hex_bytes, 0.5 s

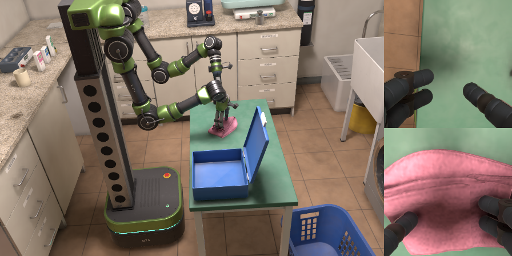R 69 1080 1540, 0 100 -1, -44 -1 -90, 62, tips 0 -40 145, 12 39 146, -12 39 147. L 62 992 1734, 6 100 -3, 3 -3 -100, 30, tips 0 24 145, 12 -23 146, -12 -23 146. Camera 1928, -5 58 81, 100 8 0

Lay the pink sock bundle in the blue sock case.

7FA8087F680B8057FE98C80085D8008007B87FC8007B48017FA8017FC800800800C2C800800800800800800800800800
